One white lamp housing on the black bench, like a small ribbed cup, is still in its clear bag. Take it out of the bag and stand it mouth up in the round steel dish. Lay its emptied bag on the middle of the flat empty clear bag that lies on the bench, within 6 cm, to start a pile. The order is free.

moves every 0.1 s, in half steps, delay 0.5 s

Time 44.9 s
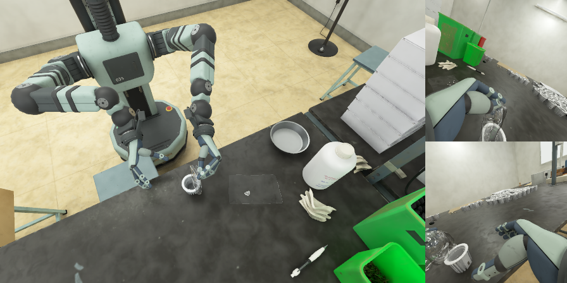C558 R460646313582543463459500409081t513491604i518588605m504588605r489588602e368616359 L493634307453524415412497548000t511457603i520456606m503459607r490459600e493610429

R550512495495498492500
R545512492
R540514489499498497500
R533514488
R528512489
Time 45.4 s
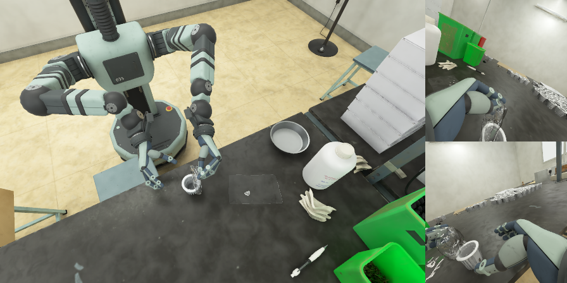C558 R470648313586537464461500408072t513499605i518583606m504584605r489584602e376620360 L493634307453524415412497548000t511457603i520456606m503459607r490459600e493610429

R523510493
R518508494
R508502498
hold
hold
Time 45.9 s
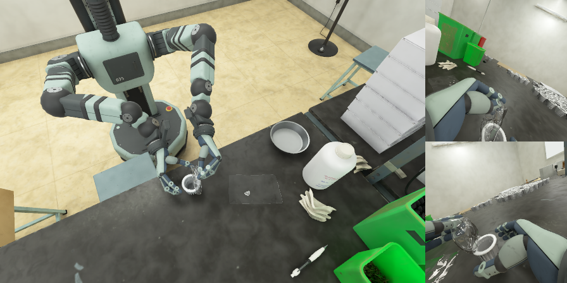C558 R482652309587534465462500407075t513496604i518584606m504584605r489584602e385624362 L493634307453524415412497548000t511457603i520456606m503459607r490459600e493610429

R498500499t500502500i500499500m500498500r500498500
R500500496t500506500i500495500m500494500r500495500 L500498500
R500500496t500509500i500492500m500491500r500492500
R499500497t499510500i500490500m500490500r500490500 L500498500
R499500497t499511500i500490500m500489500r500489500 L502498501
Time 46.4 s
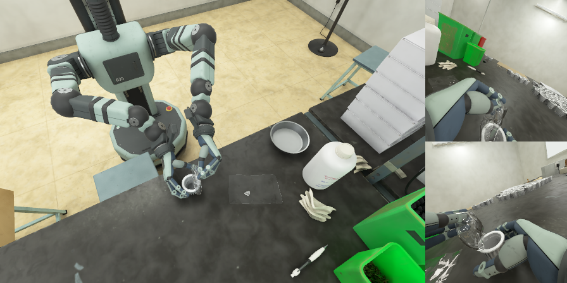C558 R485654308587534465462500407075t513496604i518584606m504584605r489584602e388625364 L493634307453524415412497548000t511457603i520456606m503459607r490459600e493610429

R500500496t500511500i500489500m500489500r500489500 L503498499
Rt500511500i500489500m500489500r500489500 L505498499
Rt500499500m500498500r500489500 L505498499
Rt501515498i500494499m500498499r500498500 L508496498
Rt502532492i500488497m500495498r500497499 L511494497
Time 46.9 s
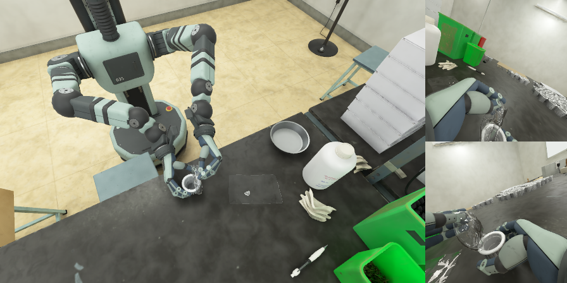C558 R486654307587534465462500407052t512507605i518572606m504572605r490573602e389626364 L493633306453524415412497548000t511457603i520456606m503459607r490459600e493610429

Rt504544485i499482495m500490497 L512494496
Rt503540486i499480495r501494499 L512496496
Rt503541484i500477494m500485496 L512496496
Ri500476494 L512496496
L515496495
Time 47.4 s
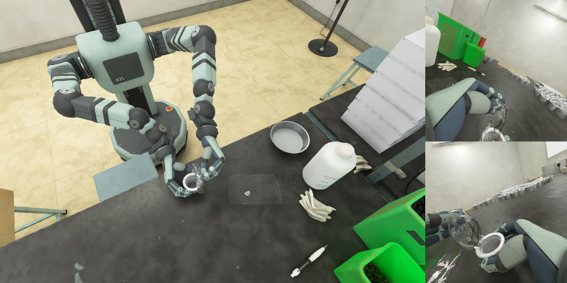C558 R486654306587534465462500407042t513511605i518566605m504566605r489565602e389626364 L496633305453524415412497548000t511457603i520456606m503460607r490459600e493611428

Rt502540484i499477494r500494499 L515496495
L515494495
L516492496
R496500502 L516492496
Rt499540484 L518492494
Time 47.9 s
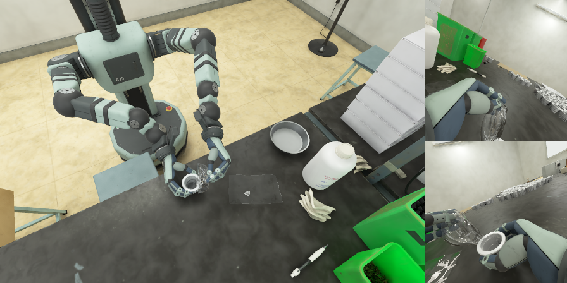C558 R486654306587534465462500407040t514513605i517566605m503566605r490565602e389626364 L500632304453525415412496548000t511457603i520456606m503459607r490459600e493613426

L518490494
L516492496
L516492496
L516490496
L513490498
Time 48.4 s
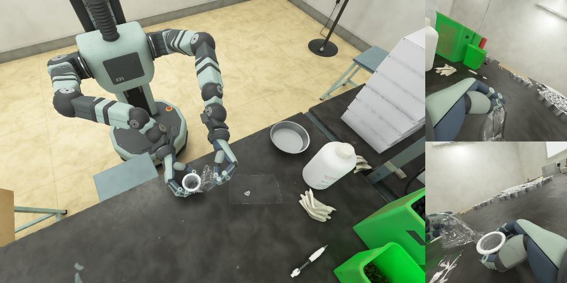C558 R486654306587534465462500407040t516513604i517566605m503566605r489564602e389626364 L505632301453525415412496548000t511457603i520456606m503460607r490459600e492616424

Rt498540484 L512490500
hold
hold
hold
hold
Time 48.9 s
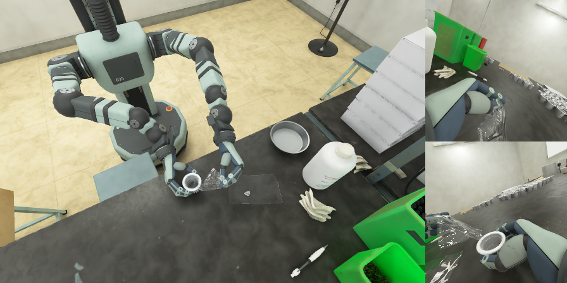C558 R486654306587534465463500407040t515513604i517566605m503566605r489564602e389626364 L508632300452525416413496548000t511457603i520457606m502459607r490459600e491618422

hold
hold
hold
hold
hold
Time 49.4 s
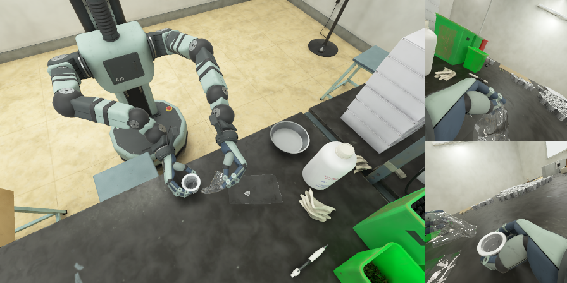C558 R486654306587534465462500407040t512513604i517565605m503566605r489565602e389626364 L510631300453524415412497548000t510456603i519457606m503459607r490459600e490619421

hold
hold
hold
hold
hold
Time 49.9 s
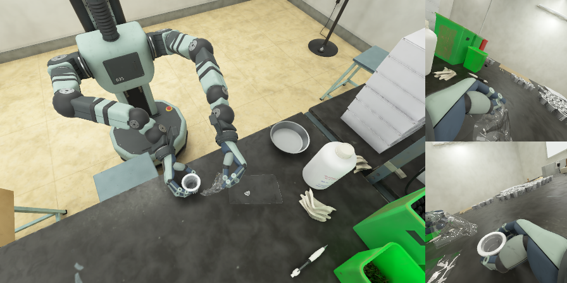C558 R486654306587534465462500407040t512513604i517565605m503566605r489565602e389626364 L509631300453524415412497548000t511456603i520457606m502459607r490459600e490619421

hold
Rt499532491i501483497m501490498r501496499 L503498502502500492500
Rt499511498i500494499m500496499r500498500 L508496502503500483500
Rt500499500i499500500m499500500r499500500 L510494503505500477500
Ri499501500m499500500r500501500 L514494504506500471500
Rt501500500i500501500m500501500 L516494505507500469500
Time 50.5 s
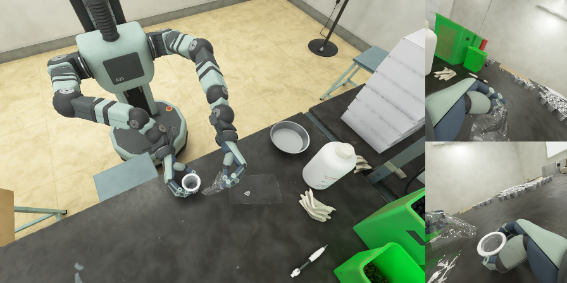C558 R486654306587534465462500407040t512513604i517565605m503566605r489565602e389626364 L509631300453524415412497548000t511456603i520457606m502459607r490459600e490619421

Rt500501500i500501500r500501500 L514496504508500467500
R497496501t500499500i500503500m500503500r500503500 L515496502508500467500
Rt500494499i500507500m500506500r500506500 L515496502508500467500
R493494503t501492500i501510500m500509500r500509500 L514496504507500469500
R487494506t501491500i501511500m500511500r500511500 L516496505508500467500
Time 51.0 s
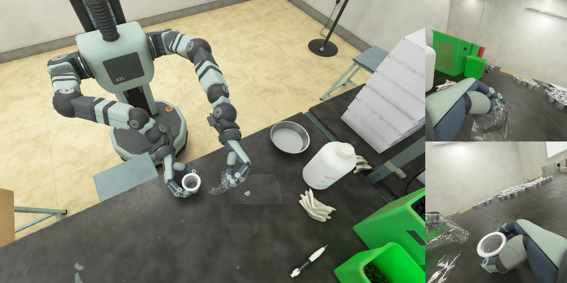C558 R486654306587534465462500407045t512509604i516567605m503567605r489567602e389626364 L514630300460539417413514548000t511456603i520457606m502459607r490459600e488618420

R477490512t500492500i501511500m500512500r500511500 L513496506508500467500
R467484512t500493500i500506500m500510500r501509500e469494486 L513498506506500466500
R454478514i500504500m500505500 L511500505506500466500
R443474517i500501500m501501500r500501500 L510502503508500467500
R432470512501500503500i500499500m501499500 L507504504507500469500
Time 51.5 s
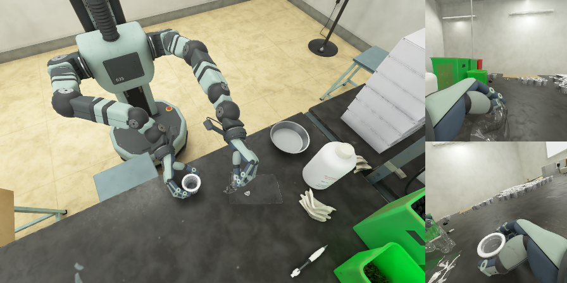C558 R485654307587534465462500407062t513502604i517577605m503577605r489576602e388625363 L519630300475555421421536550000t511456602i520457606m502459607r490459600e485619417

R425468504501502505500i500499500m500498500 L507504504507500469500
R419468495503504507500 L507504504508500467500
R417468487505504508500 L507506504506500466500
R414468480505504510500 L509506505506500466500
R411466476504504512500 L509506505508500467500
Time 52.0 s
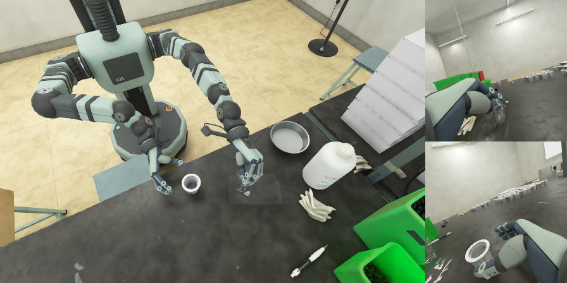C558 R471648310587535465462500407077t513495604i517584605m504585605r489584602e374620359 L524631300494566425435555553000t511456602i520457606m502459607r490459600e483619416

R416468477504504512500e438492502 L507506504507500469500t507469478
R420472477505504510500 L507506504506500471500
R433476480504504509500 L507506504506500475500
R447480487503504507500 L505504503504500482500
R471488494 L502500504502500489500
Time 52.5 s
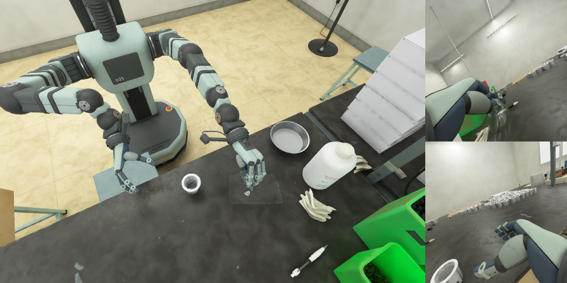C558 R448639306582543463459500409076t513495604i517584605m503584605r489584602e355614358 L527633301515570430455568558000t511456602i520457606m502458607r490459600e481619415

hold
hold
hold
hold
hold
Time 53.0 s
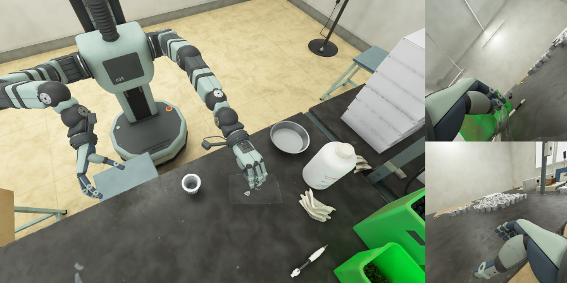C558 R431634301578550462456501410076t513495604i517584605m503584605r489584602e344612360 L529634301529568433469573561000t511455602i520457606m502458607r490459600e480621414

L500498507
hold
hold
hold
L501512505
L504526505
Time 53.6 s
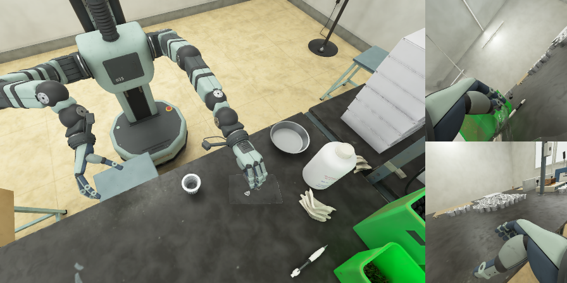C558 R431634301578550462456500410076t513495604i517584605m503584605r489584602e344612360 L529634301530568433469573561000t511455602i520457606m502458607r490459600e480620414

L507534504
L505536503
L502536501
L497534501
L495526501
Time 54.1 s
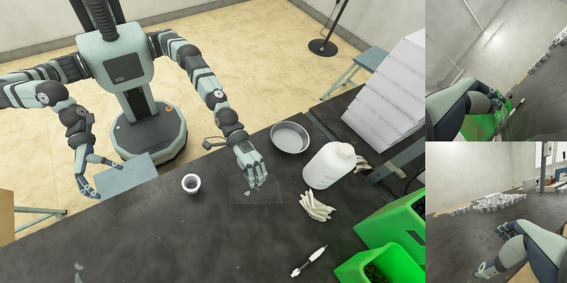C558 R431634301578550462456500410076t513495604i517584605m503584605r489584602e344612360 L530637301530568433469573561000t511455602i520457606m502458607r490459600e481621414

L492522502
L493516500
L493512500
L496506502
hold
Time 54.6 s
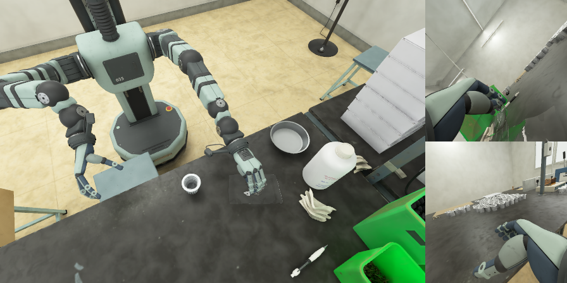C558 R432634301578550462456500410076t513495604i517584605m503584605r489584602e344612360 L531647301530568433469573561000t511455602i520457606m502458607r490459600e481625413

hold
hold
Lt507471480i495524487m503515491r500499501
L500496504t504487493i497510496m501501497r499490503
Lt502519503i499485501m500480500r499478504
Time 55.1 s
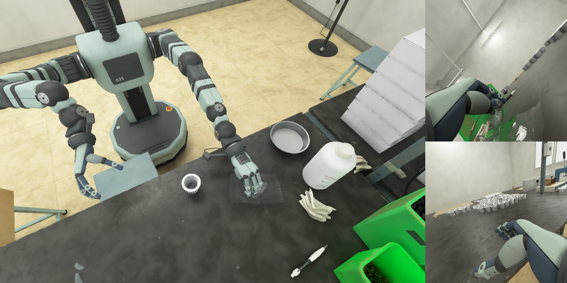C558 R432634301578550462456500410076t513495604i517584605m503584605r489584602e344612360 L530650300529568433469573561000t511455602i520457606m502458607r490459600e481626412

L498494503t502540503i498467499m499468499r499470502
Lt503544503i499469499m501465499r500472500
L498496503t501534499i498476498m502479498r501483499
L500496504t500515499i499491499r501491499
Lt499505499r500497499
L500496504
L497494505
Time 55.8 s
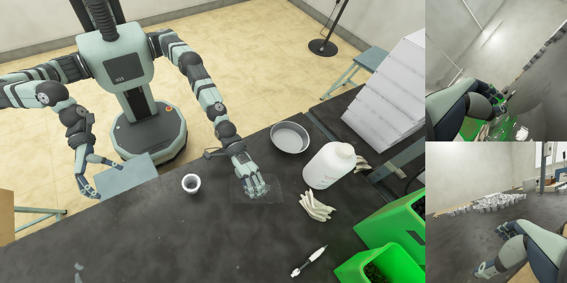C558 R432634301578550462456500410076t513495604i517584605m503584605r489584602e344612360 L530649300530568433469573561044t513486606i518430606m501430607r489429604e481626412

L497490510
L496484514
L495478520
L492476525
L491470527
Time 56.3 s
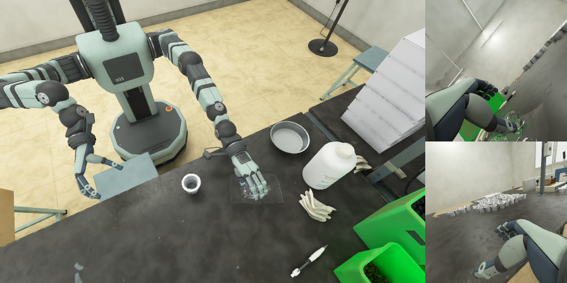C558 R432634301578550462456500410076t513495604i517584605m503584605r489584602e344612360 L530648300530568433469573561067t512500604i517421605m504421605r489421602e481625413

L488464528
L487460529
L486458531
L486460527
L488466520
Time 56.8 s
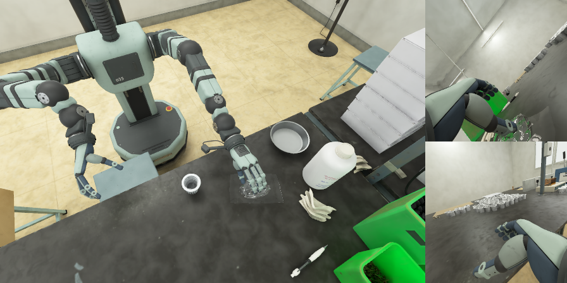C558 R432634301578550462456500410076t513495604i517584605m503584605r489584602e344612360 L528643305530568433469573561067t512500604i517421605m504421605r489421602e481614417

L493482512
hold
hold
hold
L498498503
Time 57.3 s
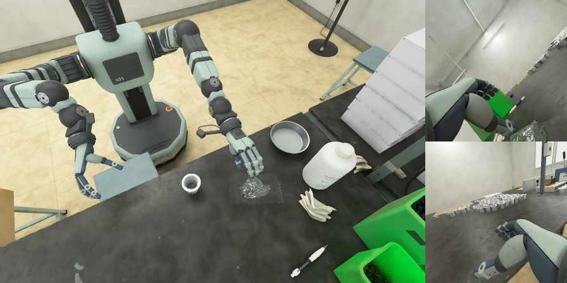C558 R431634301578550462456500410076t513495604i517584605m503584605r489584602e344612360 L524632312530568433469573561067t512500604i517421605m504421605r489421602e478602424

L492498505500496504500t500503500i500497500m500497500r500497500
L484500507497492512500t500507500i500494500m500494500r500493500
L475502510495488520500t501509499i500492499m500491500r500491500
L468502514492484528500t501507499i500493499m500492500r500492500
L465502516492482533500
L462504517494482534500
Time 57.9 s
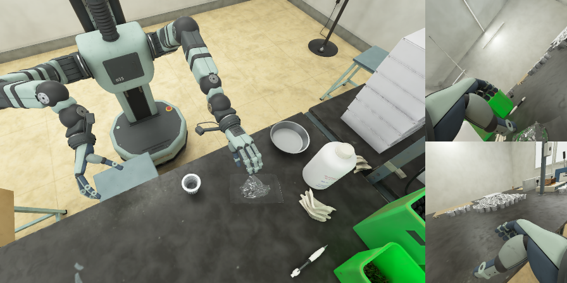C558 R432634301578550462456500410076t513495604i517584605m503584605r489584602e344612360 L524632312529569433467573561068t512501604i517420605m504420605r489420602e478601424

L460502516493480535500
L460504516493480535500
L460504516493480535500
L460506516493480535500
L459506513493480535500
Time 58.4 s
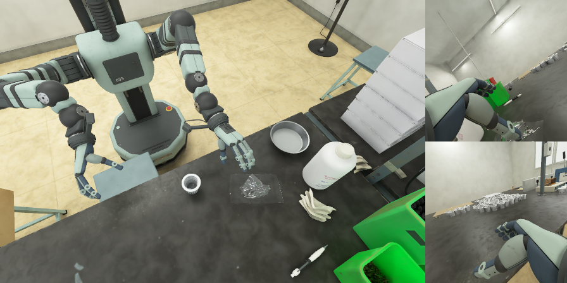C558 R432634301578550462456500410076t513495604i517584605m503584605r489584602e344612360 L515633315520571432441564549081t513510603i517411604m503410605r489410602e474596426

L458508512493480535500
L458510512493480535500
L458510512494480534500
L457510509494480534500
L459510510494482534500
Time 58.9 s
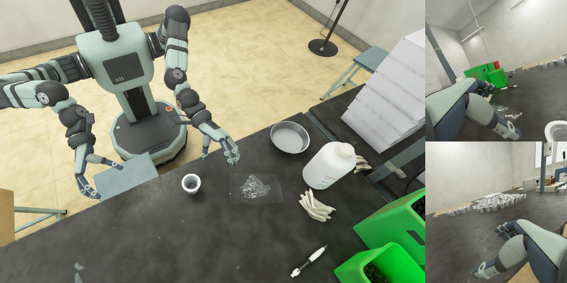C558 R431634301578550462456500410076t513495604i517584605m503584605r489584602e344612360 L503635319509571430415542532081t513511603i517411604m503410605r489410602e471594427

L463510510493484531500
L471508508494486525500
L480504506497490517500
L491500504
hold
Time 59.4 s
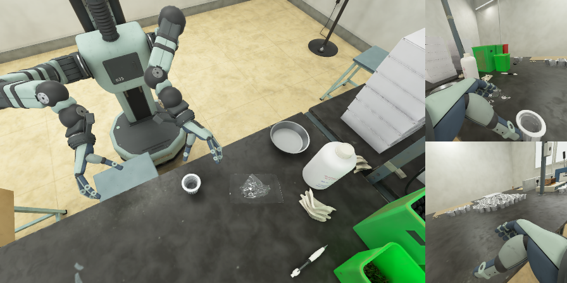C558 R431634301578550462456501410076t513495604i517584605m503584605r489584602e344612360 L491638321499567426402513512081t513511603i517411604m503410605r489410602e467594425

hold
hold
hold
L502500501
hold
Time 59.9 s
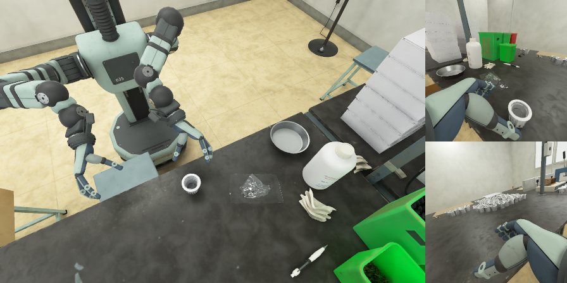C558 R431634301578550462456501410076t513495604i517584605m503584605r489584602e344612360 L486639322496565424400500505081t513511603i517411604m503410605r489410602e466595424

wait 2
L498508492t500497501i500506501m500504500r500504500
L498520480t500495501i500508501m500505500r500505500
L496530472i500507501m500505500r500505500
L496532472t499496500i500504500m500505500r500505500
L496532472t499498500i500501500m500501500r500505500
L496530472t500488502i500507501m500503501
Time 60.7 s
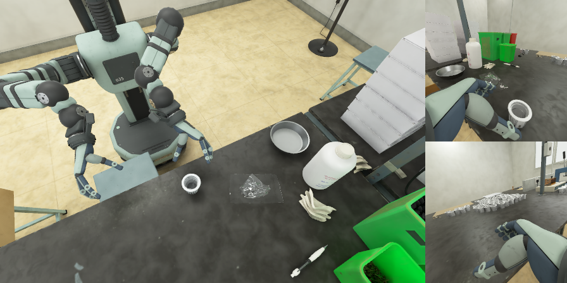C558 R431634301578550462456500410076t513495604i517584605m503584605r489584602e344612360 L486640320496565424400500505081t513510603i517412605m503411605r489411602e466596423

L499524478t500498500i501500500m500502500r500501500
L499518486t500494501i500503500
Lt500486500i500507500m500504500
L499502502t500502499i500498500m500501500
Lt500506499
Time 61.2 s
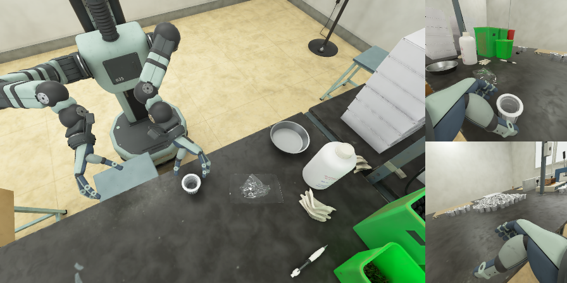C558 R431634301578550462456501410076t513495604i517584605m503584605r489584602e344612360 L485649312496565424400500505071t512502605i517421606m504417605r489419602e462604415

hold
hold
L502500501t500498500i500502500m500503500r500502500
Lt500493500i500505500m500506500r500506500
L500500500t500490500i500508500m500509500r500509500
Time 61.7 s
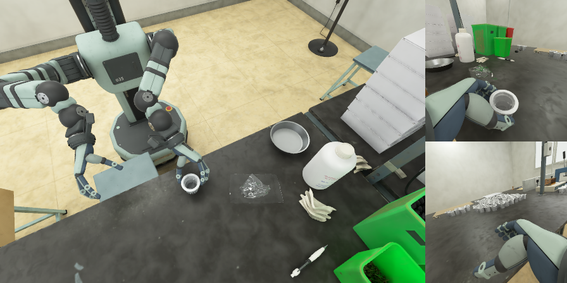C558 R431634301578550462456501410076t513495604i517584605m503584605r489584602e344612360 L485651310496565424400500505064t513497605i518422606m504420605r489419602e461607413

Lt500489500i500510500m500511500r500511500
L499500502t500490500i500510500m500511500r500511500
L499500502t500490500i500510500m500510500r500511500
L500500500t500501500i500499500m499500500r500505500
L500502500t501492499i500502499m500500499
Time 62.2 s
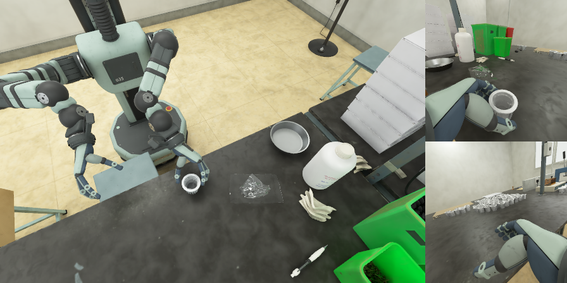C558 R431634301578550462456501410076t513495604i517584605m503584605r489584602e344612360 L485652309496565424400500505057t513495605i518425606m504426605r489425602e461608413

L500502500t501483497i500507499m500502499
L500500500t501478496i500511499m500505499
L499490502t501481497i500512499m500506499
L500480504t501480496i499515498m500510498r500503500
L500470507i499516498
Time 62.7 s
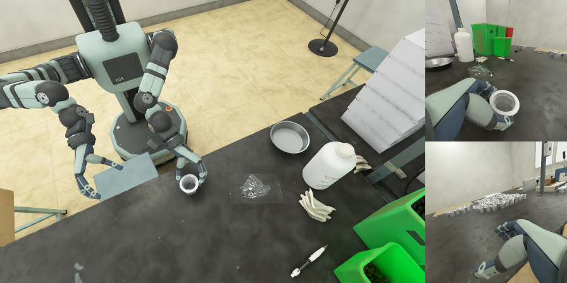C558 R431634301578550462456501410076t513495604i517584605m503584605r489584602e344612360 L485652308496565424400500505045t513490605i518431606m503433605r489437602e460609412

L502462513t502479496
L501454517i500515498
L503452523
L503458523
L502466520
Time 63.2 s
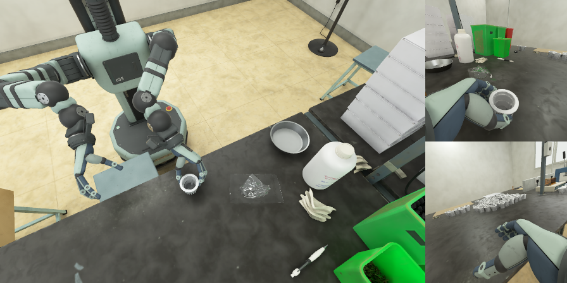C558 R431634301578550462456501410076t513495604i517584605m503584605r489584602e344612360 L485649308496565424400500505042t512487604i517432605m503434605r489439602e460607413

L502480513
L500492507
hold
hold
L519496511500496500500
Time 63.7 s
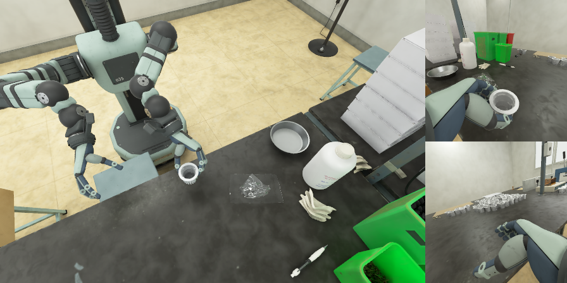C558 R431634301578550462456500410076t513495604i517584605m503584605r489584602e344612360 L485638313496564424400500505042t513487605i518432605m503434605r489440602e460600418

L539494524500494500500
L557492533499492502500
L568492539499490502500
L577492542500490500500
L586490548501488498500
L587490549500486500500
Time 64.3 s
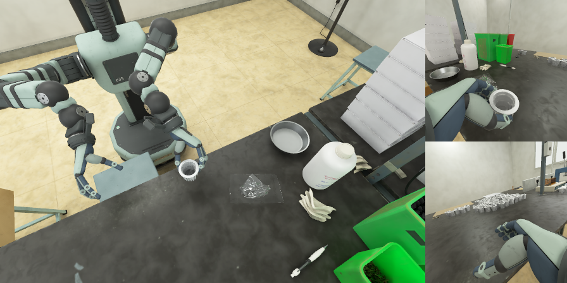C558 R431634300578550462456501410076t513495604i517584605m503584605r489584602e344612360 L488637315498565424400500503042t513487605i518432605m503434605r489440602e463599419

L589490550500484500500
L591492551500484500500
L589494550500484500500
L587496549500482500500
L586498548498480499500
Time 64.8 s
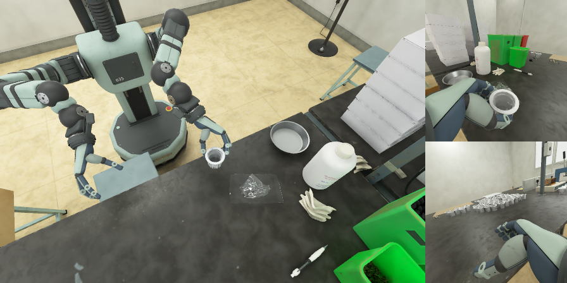C558 R431634301578550462456500410076t513495604i517584605m503584605r489584602e344612360 L508635326505565424400500493042t513487605i518432605m503434605r489440602e474595427

L584500547500482500500
L584502547500486500500
L581506544501490498500
L577508542499490497500
L568508539
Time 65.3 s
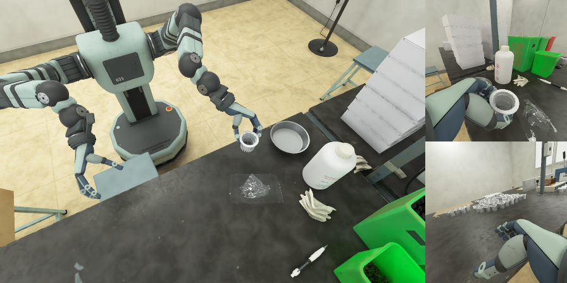C558 R432634301578550462456500410076t513495604i517584605m503584605r489584602e344612360 L534633339517565426403500477042t513487605i518432605m503434605r489440602e482596433

L557508533500496500500
L546506528
L534506521500498500500
L519502511
L504498505t501478495i499514498m501508498
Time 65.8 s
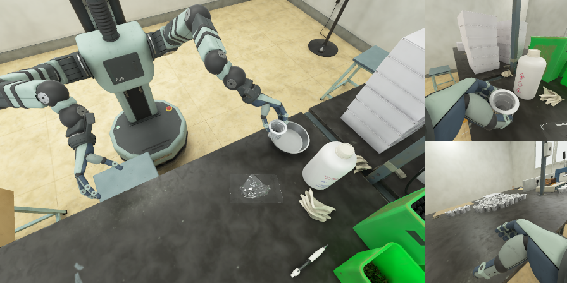C558 R432634301578550462456500410076t513495604i517584605m503584605r489584602e344612360 L556635351526564428406501466042t513487605i518432606m503434605r489440602e491599437

hold
hold
hold
hold
L497498501
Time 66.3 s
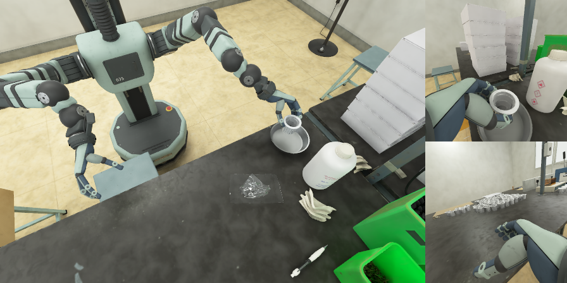C558 R432634301578550462456500410076t513495604i517584605m503584605r489584602e344612360 L566637356527565429407500464042t513487605i518432606m503434605r489440602e494601439

L496498500
hold
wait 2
L503514499
L509532496
L513544494
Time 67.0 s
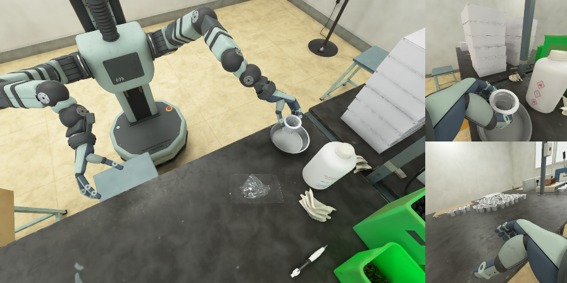C558 R432634301578550462456500410076t513495604i517584605m503584605r489584602e344612360 L566637356528564429407500464042t512487604i518432605m503434605r489440602e494601439

L510546495
L507540497
L503534499
L502526501
L499520502
hold
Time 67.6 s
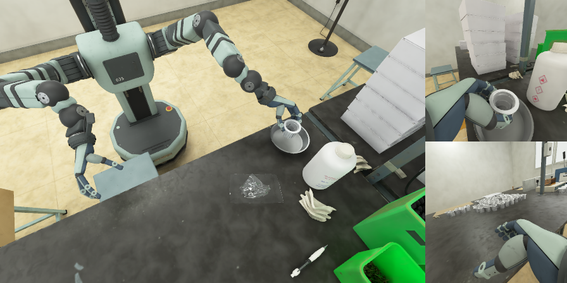C558 R432634301578550462456500410076t513495604i517584605m503584605r489584602e344612360 L568644354528565429407500464042t512487604i518432605m503434605r489440602e496605437

hold
hold
Lt500484497i499511499m501506499
L499500502t500495500i500504500m500502500
Lt500501500i500499500m500499500
